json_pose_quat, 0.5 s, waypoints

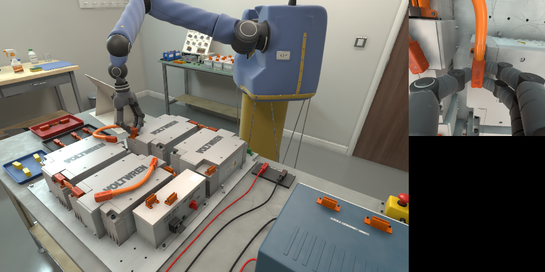R 356 -820 30, 8 9 -99, -74 67 0, 13, tips 0 -17 176, 15 18 177, -15 18 177. Base. Camera 1341 -595 538, -86 10 -50, 11 99 0
{"arm": {"position": [0.356, -0.820, 0.030], "rotation": [0.055, -0.407, 0.911, 0.022], "gripper": 0.013, "thumb": [0.000, -0.017, 0.176], "index": [0.015, 0.018, 0.177], "middle": [-0.015, 0.018, 0.177]}, "base": [0.000, 0.000, 0.000]}

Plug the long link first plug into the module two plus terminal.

{"arm": {"position": [0.358, -0.818, 0.026], "rotation": [0.014, -0.407, 0.913, 0.013], "gripper": 0.001, "thumb": [0.000, 0.005, 0.166], "index": [0.015, 0.001, 0.170], "middle": [-0.015, 0.001, 0.171]}}
